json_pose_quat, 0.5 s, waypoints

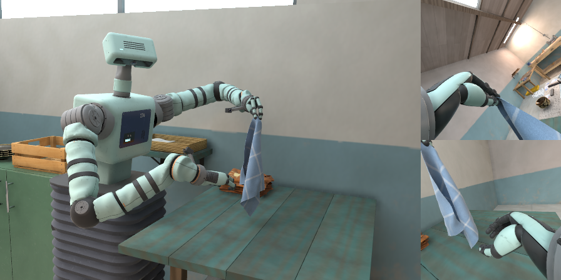R 483 -50 969, -5 84 -55, 100 8 4, 25, tips 13 21 104, 18 58 105, 3 58 106. L 537 105 1185, 45 -61 -65, -38 53 -76, 0, tips 12 -36 105, 20 -41 105, 3 -40 107. Base. Camera 935 -1215 1324, -39 90 -16, 91 40 3
{"right": {"position": [0.483, -0.050, 0.969], "rotation": [0.338, -0.591, -0.651, -0.335], "gripper": 0.025, "thumb": [0.013, 0.021, 0.104], "index": [0.018, 0.058, 0.105], "middle": [0.003, 0.058, 0.106]}, "left": {"position": [0.537, 0.105, 1.185], "rotation": [0.129, -0.280, 0.865, -0.395], "gripper": 0.000, "thumb": [0.012, -0.036, 0.105], "index": [0.020, -0.041, 0.105], "middle": [0.003, -0.040, 0.107]}, "base": [0.000, 0.000, 0.000]}

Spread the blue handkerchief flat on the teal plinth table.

{"right": {"position": [0.494, -0.051, 0.977], "rotation": [0.370, -0.594, -0.619, -0.355], "thumb": [0.013, 0.020, 0.104], "middle": [0.004, 0.058, 0.105]}, "left": {"position": [0.532, 0.106, 1.185], "rotation": [0.110, -0.246, 0.878, -0.396], "thumb": [0.014, -0.049, 0.101], "index": [0.017, -0.033, 0.103], "middle": [0.004, -0.036, 0.104]}}
